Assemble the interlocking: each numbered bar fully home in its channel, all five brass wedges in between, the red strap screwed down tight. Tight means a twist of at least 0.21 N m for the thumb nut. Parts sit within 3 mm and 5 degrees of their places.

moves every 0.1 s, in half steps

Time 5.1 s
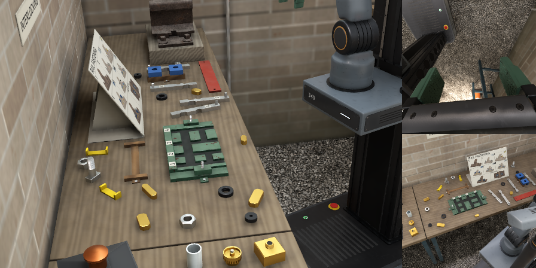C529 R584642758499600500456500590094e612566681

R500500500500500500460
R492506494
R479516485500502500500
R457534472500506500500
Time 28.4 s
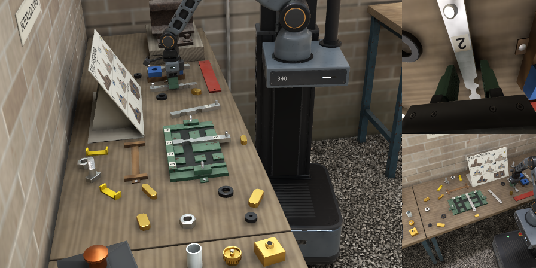C529 R465713736500600500488500599038e517597731

R500504500
hold
R500500500500500500462
hold
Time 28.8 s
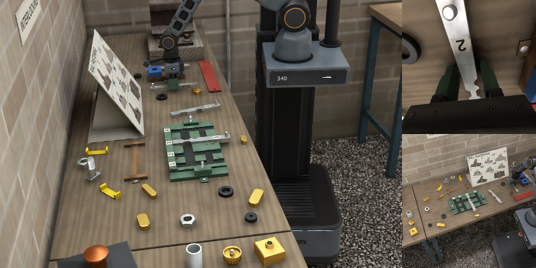C529 R465714736500600500488500599037e517597731

hold
hold
hold
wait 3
R500480500
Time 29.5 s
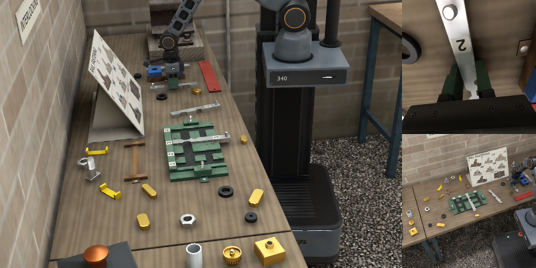C529 R465714736500600500488500599024e517597731

R502456499
R500420496500498500500
R503396486500490500500
R510408447500464500500
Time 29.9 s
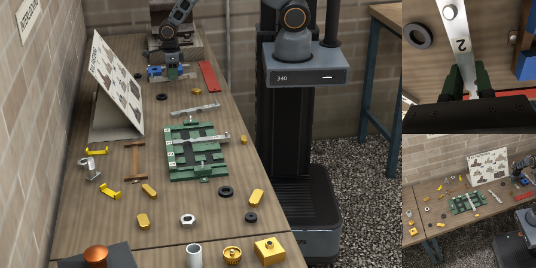C529 R465703736500600500487500599024e523589730

R522440405500438500500
R528474377500420500500
R528488370500414500500
R530496369500412500500
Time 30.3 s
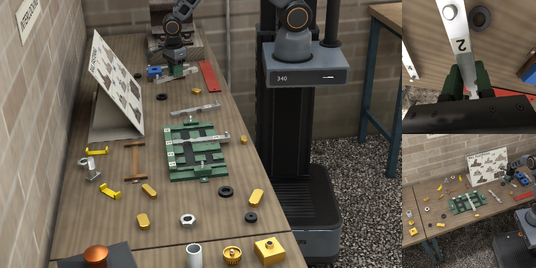C529 R471693713500600500438500578024e530582719

R529498367500412500500
R529498367498412501500
R529498367497412499500
R529498367499412498500
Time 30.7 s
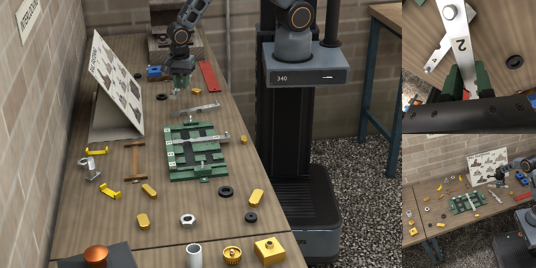C529 R477693685500600500404500526024e533582706

R528498366500412500500
R528496366498412501500
R529496367498412501500
R529498367500412500500
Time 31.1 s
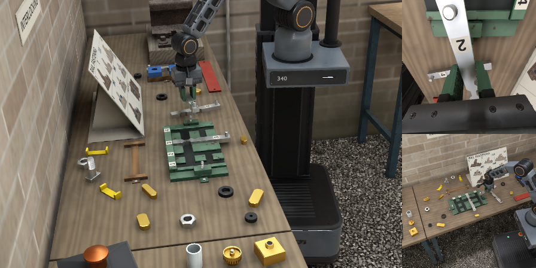C529 R483693658500600500407500464024e535585693

R531498366499412498500
R530498365499412498500
R528498366498412501500
R529504367498412501500
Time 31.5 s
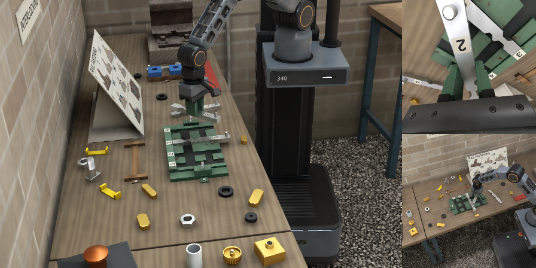C529 R490693630500600501447501415024e538593679

R528512373499414498500
R524522387499424498500
R520526403498438501500
R515522432498456501500
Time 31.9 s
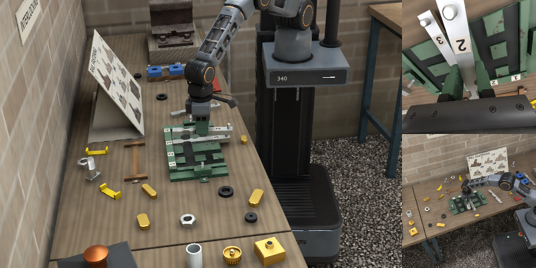C529 R495697607500600501498501400024e540607667

R509514457498472501500
R502506480500486500500
hold
hold
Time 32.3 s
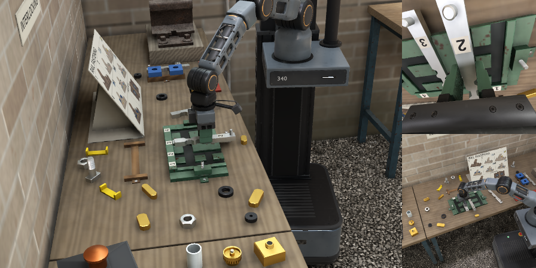C529 R497700601500600501512501401024e540613663

hold
hold
hold
R501512502497500499500
R501528502
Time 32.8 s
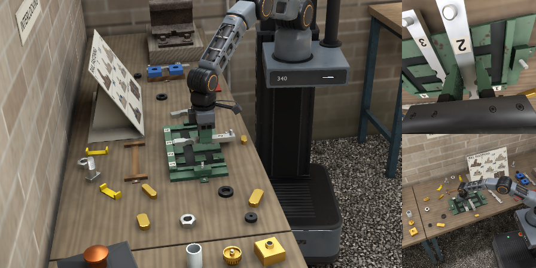C529 R496701601500600500512500401024e540613663

R501538502
R503534501
R503528501
R500522500
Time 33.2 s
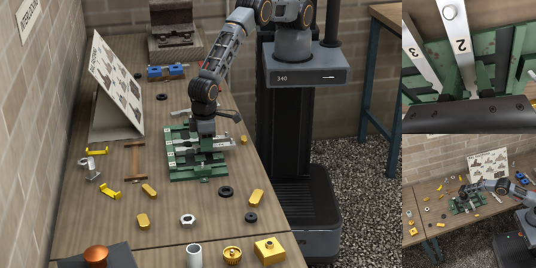C529 R497709601500600500512500401024e539617662

R493514500
R490508499
R493502500
hold
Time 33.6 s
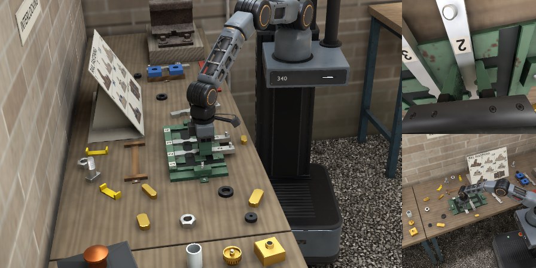C529 R496711601500600500512500401024e538620662

R497496499498500501500
hold
hold
R497500499500500500510
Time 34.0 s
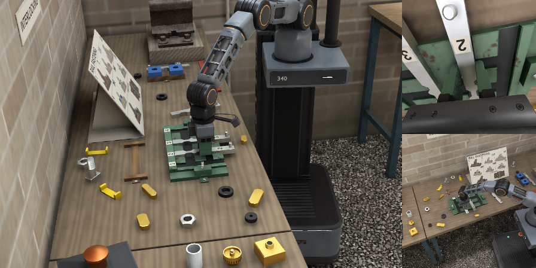C529 R496711601500600499512499401024e538620662

R497500499500500500508
hold
hold
R498500501500500500500
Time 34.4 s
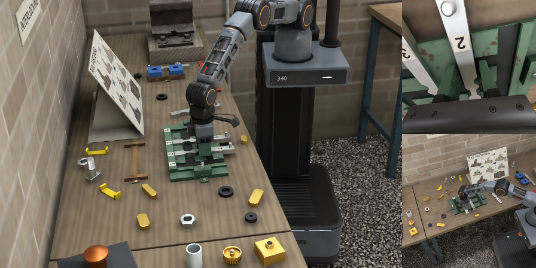C529 R495711601500600499512499401032e538620662

hold
hold
hold
R501482502
R502458503500502500500
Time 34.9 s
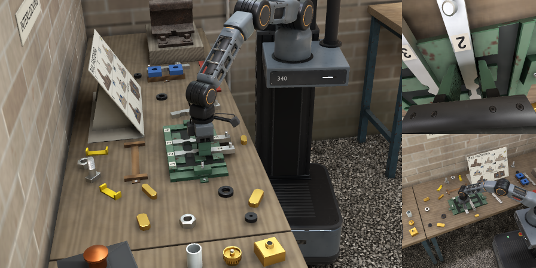C529 R495710601500600499512499401032e538619662

R508430516500510500500
R514420538500522500522
R526440573500544500500
R537472606500566500500
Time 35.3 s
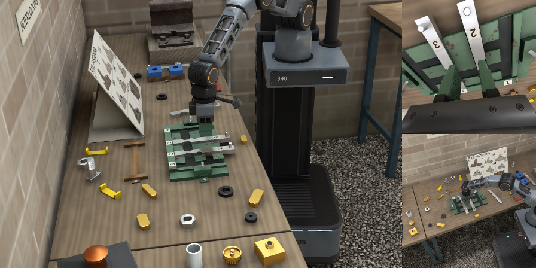C529 R497697606500600499500499400032e541602668

R544494626502576499500
R543498628502578499500
R540500628500582500500
R539500629500588500500
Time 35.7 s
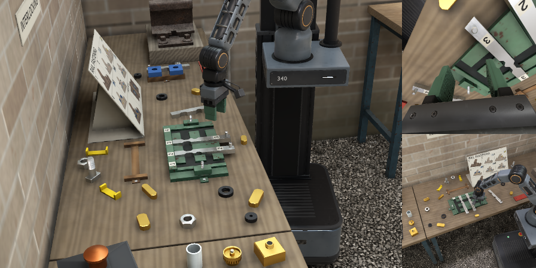C529 R507695635499600499442499418054e546585681

R534500625502590499500
R526502615502590499500
R518502606502592499500
R510500597502590499500
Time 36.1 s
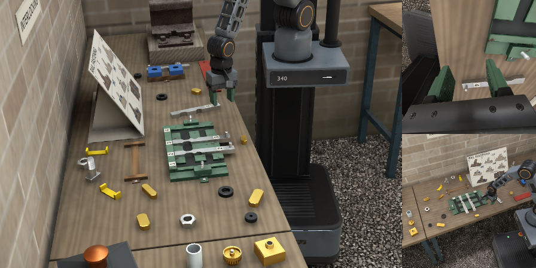C529 R512695660499600499405499470054e549576693

R498500585502592499500
R486502569502590499500
R474504553500590500500
R462506542500590500500
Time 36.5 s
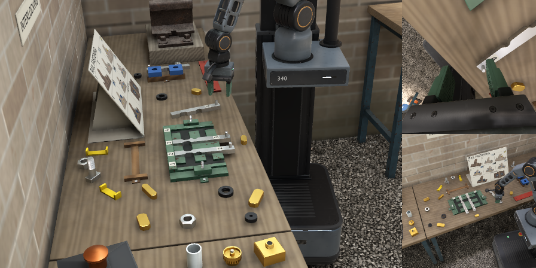C529 R510695675500600500406500535054e547574700

R454514533500590500500
R453522526502588499500
R460524522502578499500
R465522519501566502500
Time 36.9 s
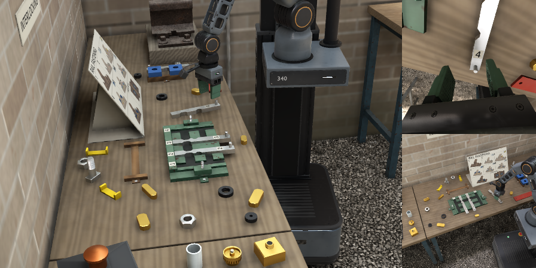C529 R501699681501600500445500583054e540577702

R473518514501548502500
R484512508500532500500
R492504502500516500500
R498502501
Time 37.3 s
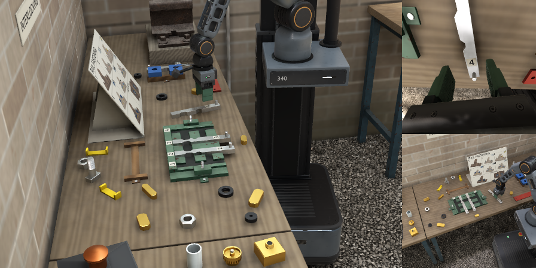C529 R497702683500600500468500595054e537580702

hold
R500500500
R498500501500500500484
R489508497
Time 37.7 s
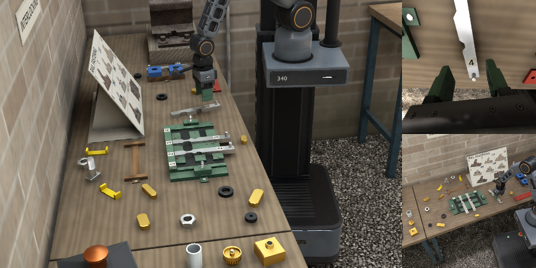C529 R496702683500600500468500595054e537580702

R477518493
R464528491
R462536491500498500500
R470536493
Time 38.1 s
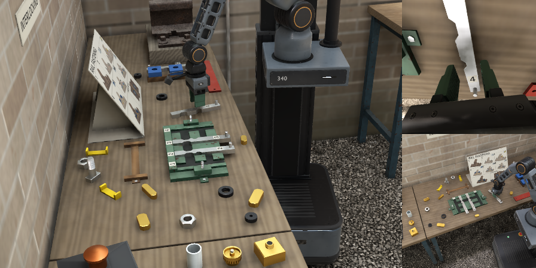C529 R490708681500600500468500595038e531586700

R482532494
R492526498
R497522499
R500512500
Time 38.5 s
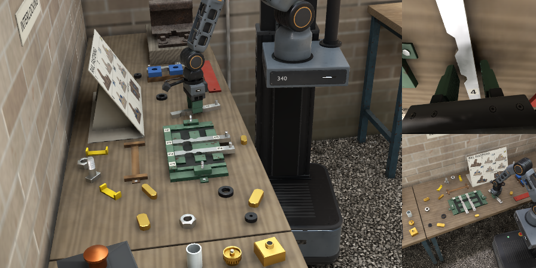C529 R488714681500600500467500594038e527591699

R502504499
hold
R500500500498500501462
hold
